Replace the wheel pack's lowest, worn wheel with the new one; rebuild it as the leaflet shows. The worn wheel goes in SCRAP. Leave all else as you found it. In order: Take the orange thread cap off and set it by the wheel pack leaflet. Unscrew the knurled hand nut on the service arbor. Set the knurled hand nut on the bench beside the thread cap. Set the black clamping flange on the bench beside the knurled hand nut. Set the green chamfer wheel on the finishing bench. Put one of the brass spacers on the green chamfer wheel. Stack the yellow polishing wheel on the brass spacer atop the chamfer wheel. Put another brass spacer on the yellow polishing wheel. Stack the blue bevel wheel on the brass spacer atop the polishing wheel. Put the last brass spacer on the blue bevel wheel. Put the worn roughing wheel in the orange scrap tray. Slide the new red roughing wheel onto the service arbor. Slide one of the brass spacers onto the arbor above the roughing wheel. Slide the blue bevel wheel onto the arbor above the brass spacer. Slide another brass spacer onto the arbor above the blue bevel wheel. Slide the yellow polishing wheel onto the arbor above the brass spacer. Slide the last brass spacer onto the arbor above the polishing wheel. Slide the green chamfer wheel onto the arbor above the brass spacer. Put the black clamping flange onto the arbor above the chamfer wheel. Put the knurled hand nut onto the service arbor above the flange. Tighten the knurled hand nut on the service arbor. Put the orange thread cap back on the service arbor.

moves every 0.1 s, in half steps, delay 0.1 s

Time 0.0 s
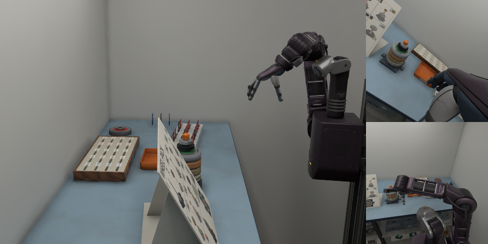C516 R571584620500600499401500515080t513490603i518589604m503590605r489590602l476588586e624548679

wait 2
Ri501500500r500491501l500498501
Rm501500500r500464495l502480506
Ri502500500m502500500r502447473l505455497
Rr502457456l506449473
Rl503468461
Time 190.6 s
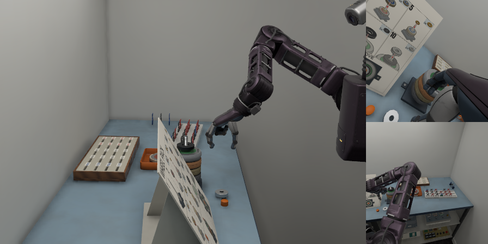C516 R534619575499600500401499517048t513509605i520572606m506569605r492534556l482533550e570543629

R502612496t500506499m500497499l500500499e463578485
R501594498t500498500m500502500l500500501e472568489
R503570499e481552493
R503542499
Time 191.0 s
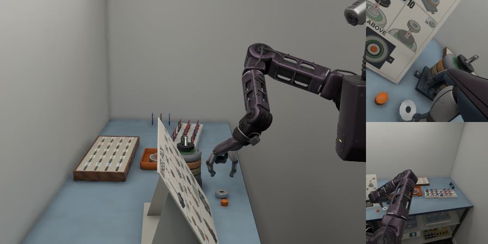C516 R534638575500600500401500517046t513511605i520569606m506569605r492534555l482533550e565557627

R503516499500500500500
R501504498
Rl500500499
hold
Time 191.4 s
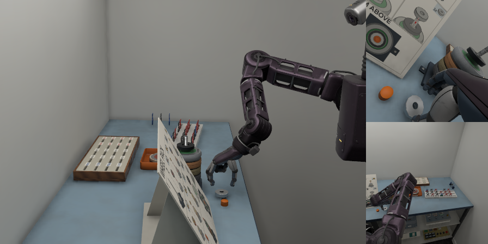C516 R534640575500600500401500517047t513510605i520569606m506570605r492534555l482533550e564558626

hold
R503508499
R503516499
R501528498
R499534497
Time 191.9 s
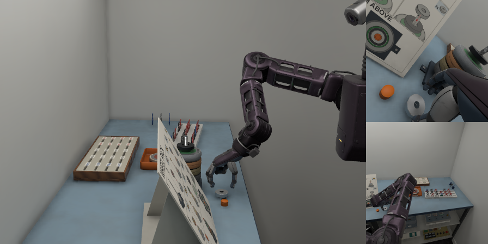C516 R534643575500600500401500517047t513510605i520569606m506570605r492534555l482533550e563561626

R501532498
R501522498t500505500i500496500m500495500
R501510498
R502504496i500495500m500495500
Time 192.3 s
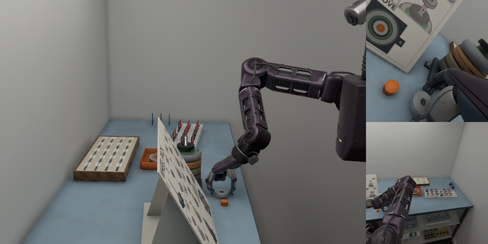C516 R534648575500600500401500517040t513513605i520566606m506565605r492534555l482533550e563565626

R504502497t500504500i500494500m500495500
Rt500504500i500494500m500495500
Rt500499500i500496500m500500499
R501500498t500507499i499496499m500497499
Rt501514497i499494498m500494498r500500498l500500498
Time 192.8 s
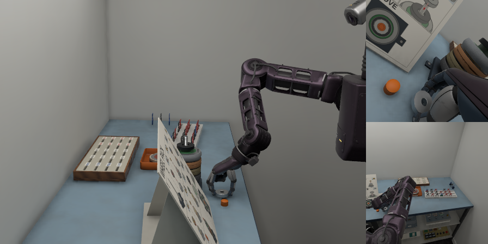C516 R534648575500600500401500517036t513514605i520562606m506563605r492534555l482533550e562565626

Rt501517496i499493498m500493498l501500498
Rt501513498i499494499m500495499r500500497
Rl501501498
Rt501512498i499493499r500500498
R501490498t501513498m500494499r500500498l500500498e501488498
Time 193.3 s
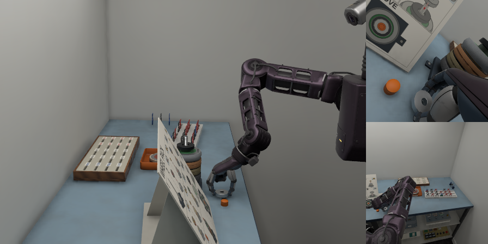C516 R534648575500600500401500517034t512515604i520562605m506563605r492534552l483534547e562565626

R501478498r500500498l500500498e504476502
R501452498t501514497r500500498e509458504
R504424497r500500498l500500498e516440512
R503398499t501515497i499492499m499493498e525424514
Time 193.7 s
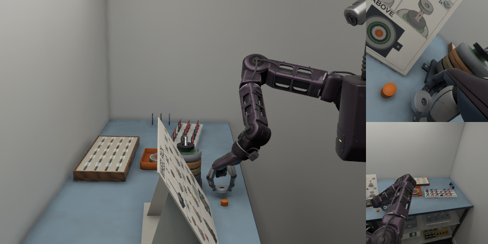C516 R534641575500600500401500517034t513516604i520562605m506563605r492533549l482534545e564558626

R503382499t501517496i499491498m499492497r499501499l500501499e533416515
R499378497500498500500i499490498l500501499e540414519
R496376498500492500500t502519496i499488498m500490498r500501499e545420521
R489388504500482500500i499489498r500501499l500501499e547436531
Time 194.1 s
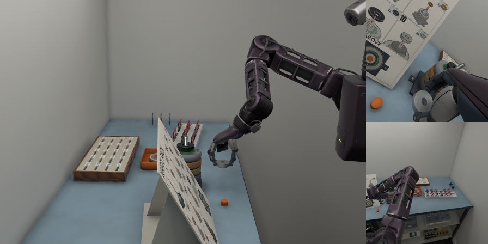C516 R533618575500600500401500515033t513516604i520562605m505562605r492534548l482534543e571543630

R480410510500472500500
R474436514500462500500
R469458514500458500500
R469474514503458499500
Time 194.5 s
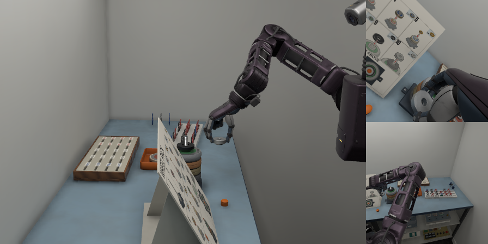C516 R529605577500600500400500493033t513516605i520561606m505562606r492535547l482535543e578538638

R469484514502458501500t501519495r500501499
R472490513500458500500
R472496513500458500500
R472498513500458500500e502520519
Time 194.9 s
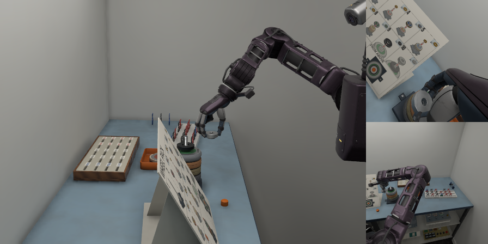C516 R523602580501600500406501466033t513516604i520561606m505562606r492536547l482535543e580541644

R470498512502458501500
R469498514502458501500
R469500514500458500500
R471502515499458502500
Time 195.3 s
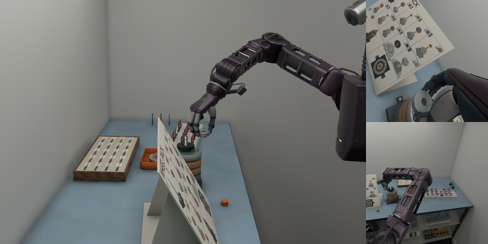C516 R517602583501600500419501442033t513516604i520561606m505562606r492536547l482535543e579547647

R471500515499458502500
R472500513502458501500
R472500513502458501500
R473500511502460501500
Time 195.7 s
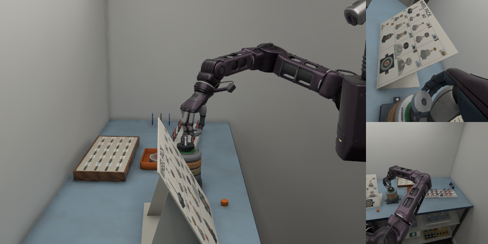C516 R510603587500600500441500420033t513516604i520561606m505562606r492536547l482535543e575556647

R473500511500462500500
R478500510500468500500
R486500507499476502500
R494500504501486503500
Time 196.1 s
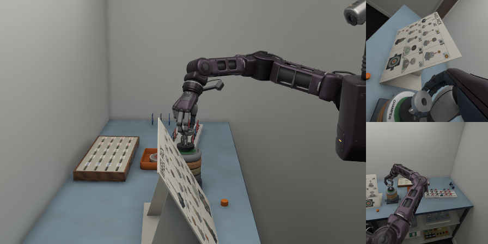C516 R506603589500600499458500409033t513516604i520561606m505562606r492536547l482535543e572562644

hold
R502498496
R502498496500500500500
hold
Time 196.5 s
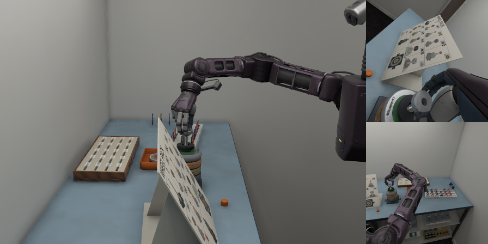C516 R506603589500600500459500409033t513516604i520561606m505562606r492536547l482535543e571562643

hold
R501504498
R501510498
hold
hold
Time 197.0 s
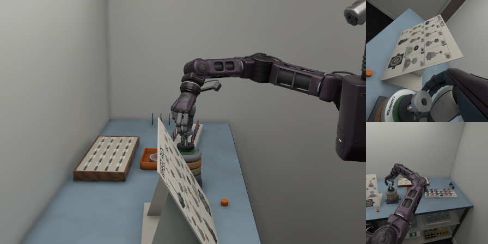C516 R506604589500600500459500409033t513516604i520562606m505562606r492536547l482535543e571563643

hold
Rt500519496m501491497
hold
R502504496e497494496
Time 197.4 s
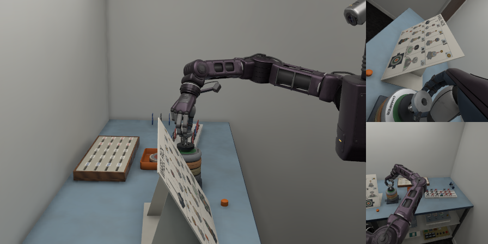C516 R506605589500600500459500409033t512516604i520561606m505562606r492536547l482535543e571563643

R502514496
R502522496
R503522499
R503516499t501510499i499495499m500495499
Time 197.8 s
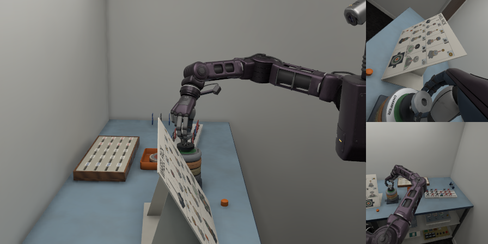C516 R506608589500600500459500409033t511515604i520561606m506562606r492536547l482535542e571564643

R503508499t501500500i500500501m500499500
Rt500498500i500502500m500502500
R503500499t500496500i500504500m500504500
Rt500493500i500508499m500508500r500500501l500500501
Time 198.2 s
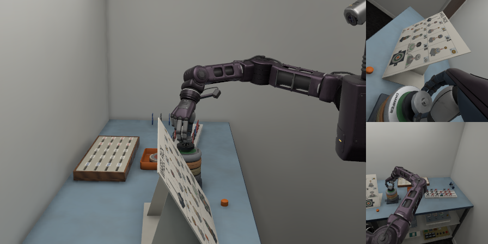C516 R506609589500600500459500409037t511513605i521563606m506564606r492536547l482535543e571565643

Rt501495500m500507499r500499503l501497503
R502500496t501498500m499503500r500498506l500499504
Ri499501500m499500500r500499504l501498503
Rt501501500i499499500l500500504
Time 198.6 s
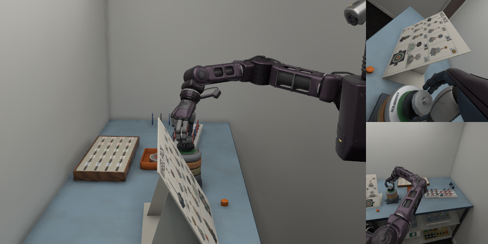C516 R506610589500600500459500409049t512509605i521570605m505570605r492534551l482534546e571565643

R503498495r500500502
R505498485
R506496474l500500501
R509498467r500500502l500500501
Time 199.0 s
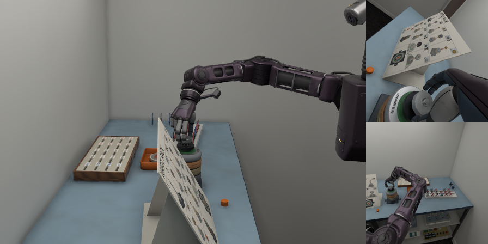C516 R506610588500600500459500409048t512509605i520569605m505570606r492534553l482533549e570564643

R509498462
R503500461
R495498463t500506500
R485500466t499509500
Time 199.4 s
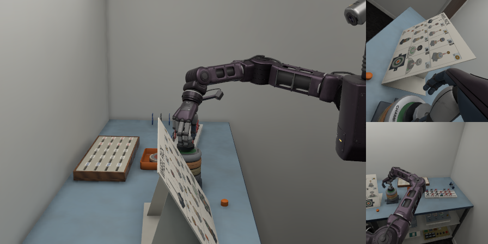C516 R507610582500600500459500409055t514502604i520569605m505570606r492534555l482533550e569564640

R477500474t497511500
R469500486t494512500
R465500499t491511500
R466502515t489506499
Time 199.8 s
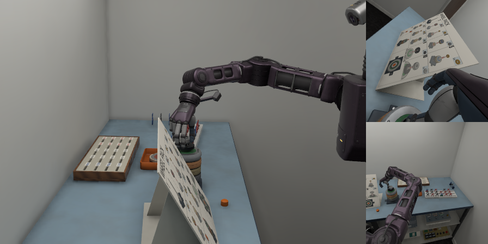C516 R502609577500600500459500409042t519515604i520569605m505570606r492534555l482533550e566565634

R473502525t489501499
R485502533t491495500
R496502533t493491501
R509502533t496488501e510498522
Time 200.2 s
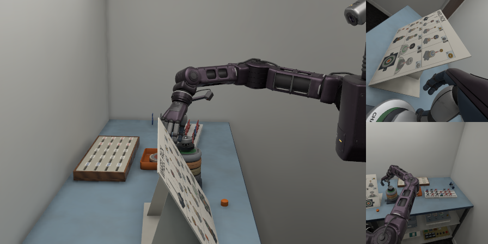C516 R499609581500600500459500409036t509521603i520569605m505570606r492534555l482533550e565567634

R520502529t500486501e513492528
R528500520t504486501
R535500510t507488501
R536498495t509492500
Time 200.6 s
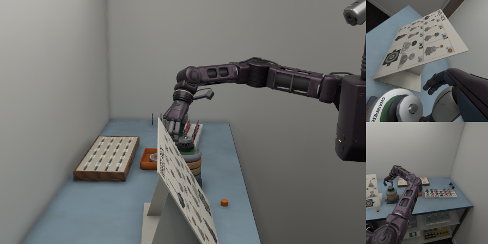C516 R501610586500600500459500409048t503508604i520569605m505570606r492534555l482533550e568565639

R532498484t510497500
R523500475501500498500t507501500
R513502468t506504501
R503500466t503505501
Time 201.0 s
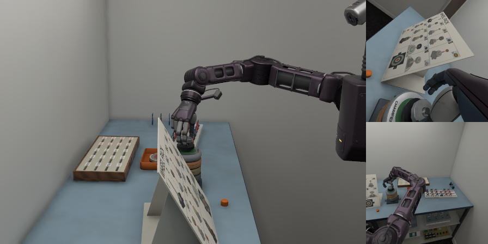C516 R507610584500600500459500409055t514502604i520569605m505570606r492534555l482533550e569564641

R493498468t501506500
R481498474t499509500
R474500479t497510500
R468500492t494510500
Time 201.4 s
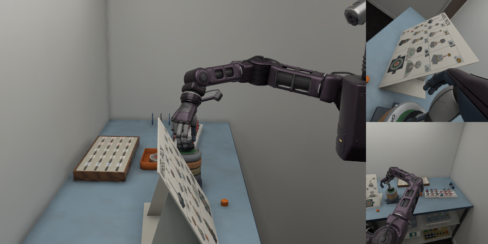C516 R505610579501600500459500409053t521504604i520569605m505570606r492534555l482533550e567565636

R467500504t493508500
R469500519t489505500
R476502528t489500500
R488504534t487495500
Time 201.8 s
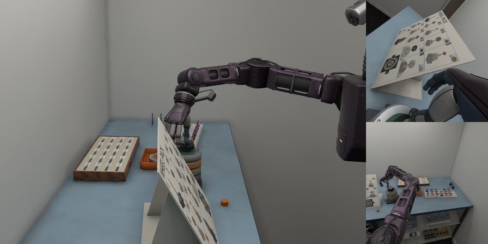C516 R500609579501600500459500409037t519519604i520569605m505570606r492534555l482533550e565566632

R500504538t489490501
R514504535t493486501e513496528
R524502529t498483501
R533500515t503484501
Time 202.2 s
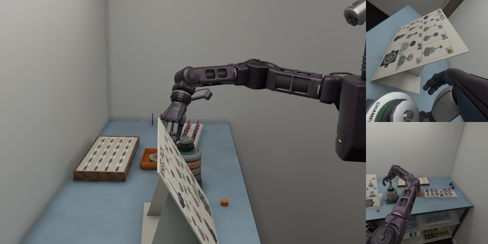C516 R499610585500600500459500409041t504516603i520569605m505570606r492534555l482533550e567566637

R536500504t506488501
R534498489t509494501
R527498480t507499500
R517500473t506502500
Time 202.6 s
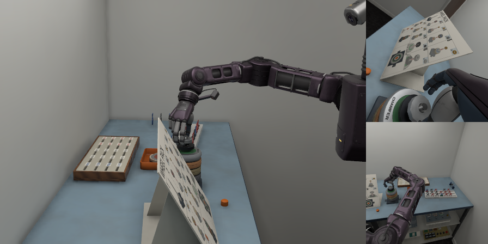C516 R505610586500600500459500409056t510501604i520569605m505570606r492534555l482533550e570565641

R508500468t504504500
R497500468t503507500
R488500470t500509500
R478500476t498509500
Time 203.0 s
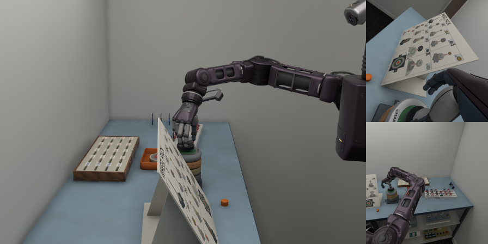C516 R507610581500600500459500409055t517501604i520569605m505570606r492534555l482533550e568565639

R470500484t495510500
R466500497t493510500
R464500510t492508500
R472502522t490503500
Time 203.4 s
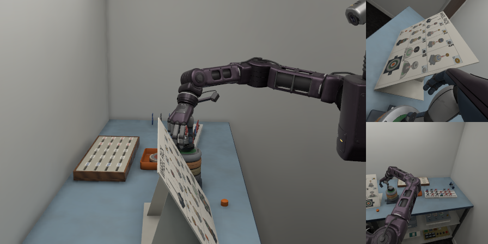C516 R502610578501600500459500409043t522514604i520569605m505570606r492534555l482533550e565566633

R481504531t487497500
R496504536t487493500e504498511
R507504536t490488501
R518502533t495485501
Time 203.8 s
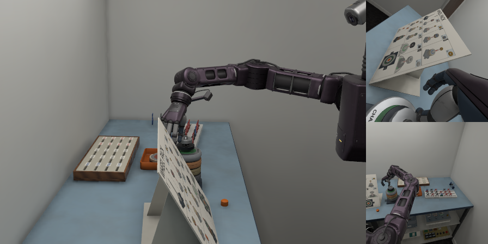C516 R498610582500600500459500409035t508522603i520569605m505570606r492534555l482533550e566566634

R528502524t501484501
R533500511t504486501
R537500497t507491501
R532498484t508496501
